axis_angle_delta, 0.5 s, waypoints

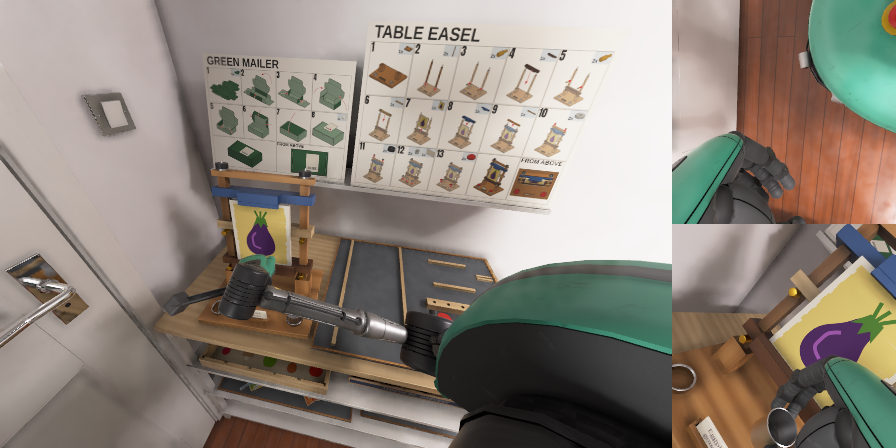R 491 -121 922, 19 -13 -97, 93 -30 22, 29, tips 15 23 124, 24 67 125, 6 67 125, -10 43 56, -22 42 51. L 4 360 399, -68 16 -72, -73 -9 67, 25, tips 15 -27 124, 21 -67 126, 4 -66 125, -12 -68 122, -27 -70 109. Base. Head -36 31. Camera 109 -53 1360, 65 -50 -57, -58 -81 5

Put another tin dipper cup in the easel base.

right position: 7.7 7.7 -5.4; rotation: 0.19 0.23 0.95 15.3; gripper: 1.4; thumb: 0.1 1.3 -0.3; index: -0.2 -0.9 -0.3; middle: 0.1 -0.4 -0.2; ring: 0.0 0.0 0.0; little: 0.1 -0.1 0.0
left position: 0.0 0.0 0.0; rotation: -0.09 -0.98 -0.18 0.1; gripper: 2.5; thumb: 0.0 0.0 0.0; index: 0.0 0.0 -0.1; middle: 0.0 0.1 0.0; little: 0.0 -0.1 0.0
base: 0.0 0.0 0.0
head: 0.1 0.0
